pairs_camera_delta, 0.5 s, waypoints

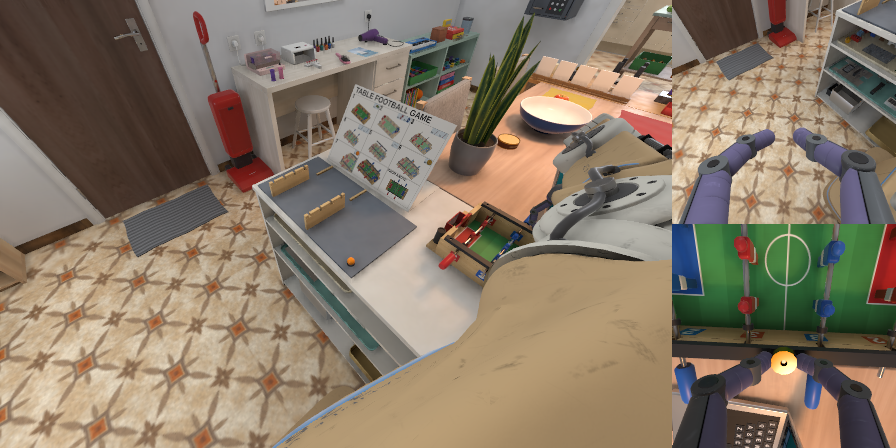R 572 16 731, 0 67 74, -67 -55 50, 20, tips 0 -18 146, 0 18 146. L -544 312 308, -7 -14 99, 100 -7 6, 17, tips 0 17 146, 0 -17 146. Base. Head -40 48. Camera 654, 0 -67 -74

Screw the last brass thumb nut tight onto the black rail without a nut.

R: position x=-1 y=-1 z=+0 rotation rx=+0.3 ry=+42.6 rz=+47.3 grip=-15 thumb thumb_x=+0 thumb_y=+11 thumb_z=-4 index index_x=+0 index_y=-16 index_z=-6 | L: position x=-1 y=+0 z=+0 rotation rx=+0.0 ry=+0.0 rz=+0.0 grip=+1 thumb thumb_x=+0 thumb_y=+0 thumb_z=+0 index index_x=+0 index_y=+0 index_z=+0 | base forward=+0 left=+0 turn_left=+0.0
